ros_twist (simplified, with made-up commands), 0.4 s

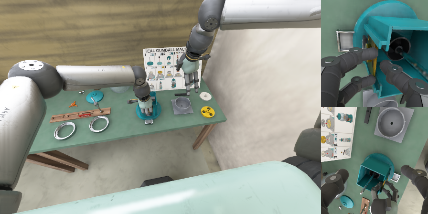R 590 -207 336, 34 2 -94, -91 -25 -34, 78, tips 0 -49 145, 23 102 129, 0 47 147, -23 102 129. L 586 -10 122, 26 -6 -96, 96 -8 26, 33, tips 0 17 147, 23 -5 140, 0 -34 147, -23 -4 140. Base. Camera 126 -13 727, 59 -10 -80, -17 -99 0

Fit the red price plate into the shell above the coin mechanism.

right_twist: {linear: {x: 0.000, y: 0.000, z: 0.000}, angular: {x: 0.00, y: 0.00, z: 0.00}}
right_gripper: {position: 0.079}
right_thumb: {thumb_x: 0.000, thumb_y: 0.000, thumb_z: 0.000}
right_index: {index_x: 0.000, index_y: 0.000, index_z: 0.000}
right_middle: {middle_x: 0.000, middle_y: 0.000, middle_z: 0.000}
right_ring: {ring_x: 0.000, ring_y: 0.000, ring_z: 0.000}
left_twist: {linear: {x: -0.078, y: 0.009, z: 0.131}, angular: {x: 0.00, y: 0.00, z: 0.00}}
left_gripper: {position: 0.045}
left_thumb: {thumb_x: 0.000, thumb_y: 0.010, thumb_z: -0.003}
left_index: {index_x: 0.000, index_y: -0.028, index_z: 0.010}
left_middle: {middle_x: 0.000, middle_y: -0.001, middle_z: 0.000}
left_ring: {ring_x: 0.000, ring_y: -0.030, ring_z: 0.011}
cmd_vel: {linear: {x: 0.000, y: 0.000}, angular: {z: 0.000}}
